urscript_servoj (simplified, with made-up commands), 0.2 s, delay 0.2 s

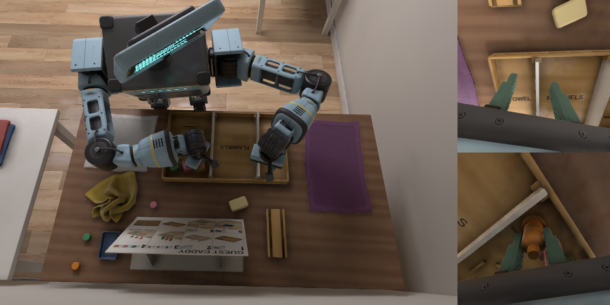R joints 115 -2 -89 95 85 -92 40, 389 100 56, 0 0 -100, 85 -53 1, 31. L joints 128 65 -85 111 98 -101 25, 463 340 163, -1 0 -100, -38 -93 1, 52. Torso joints 372. Base. Camera 816 160 1157, -39 5 -92, 11 99 1
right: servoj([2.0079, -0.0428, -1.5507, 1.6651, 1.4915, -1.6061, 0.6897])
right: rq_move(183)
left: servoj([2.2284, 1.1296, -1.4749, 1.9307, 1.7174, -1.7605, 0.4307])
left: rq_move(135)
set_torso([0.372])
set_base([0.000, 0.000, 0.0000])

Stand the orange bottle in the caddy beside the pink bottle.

right: servoj([2.0066, -0.0391, -1.5536, 1.6757, 1.4818, -1.5999, 0.6965])
right: rq_move(146)
set_base([0.000, 0.000, 0.0001])
